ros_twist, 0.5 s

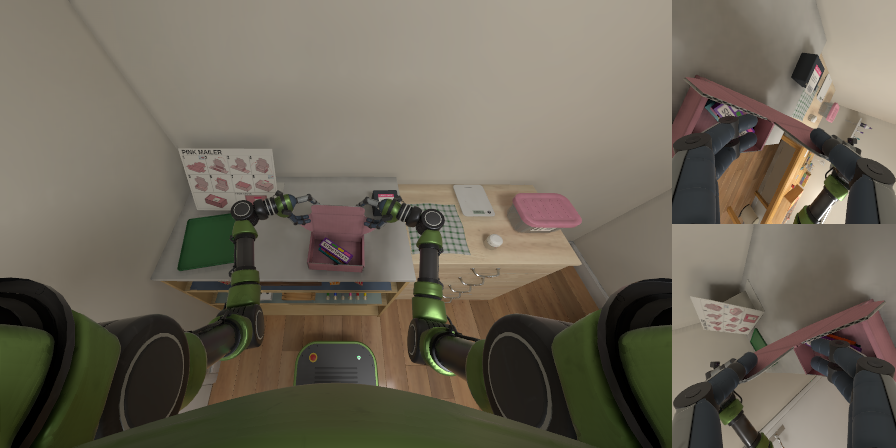R 590 -105 1094, 31 70 -64, -39 -52 -76, 58, tips 0 -38 145, 12 37 146, -12 37 147. L 602 94 1095, 23 -73 -64, 33 -56 76, 58, tips 0 38 145, 12 -37 146, -12 -37 146. Base. Head 0 57. Camera 106 0 1786, 54 0 -84, 0 -100 0

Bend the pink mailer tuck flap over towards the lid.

right_twist: {linear: {x: -0.034, y: -0.002, z: -0.028}, angular: {x: 0.01, y: -0.52, z: 0.38}}
right_gripper: {position: 0.058}
right_thumb: {thumb_x: 0.000, thumb_y: 0.000, thumb_z: 0.000}
right_index: {index_x: 0.000, index_y: 0.000, index_z: 0.000}
right_middle: {middle_x: 0.000, middle_y: 0.000, middle_z: 0.000}
left_twist: {linear: {x: -0.034, y: 0.005, z: -0.029}, angular: {x: -0.05, y: -0.51, z: -0.37}}
left_gripper: {position: 0.058}
left_thumb: {thumb_x: 0.000, thumb_y: 0.000, thumb_z: 0.000}
left_index: {index_x: 0.000, index_y: 0.000, index_z: 0.000}
left_middle: {middle_x: 0.000, middle_y: 0.000, middle_z: 0.000}
cmd_vel: {linear: {x: 0.000, y: 0.000}, angular: {z: 0.000}}
head: {pan: 0.00, tilt: 0.00}
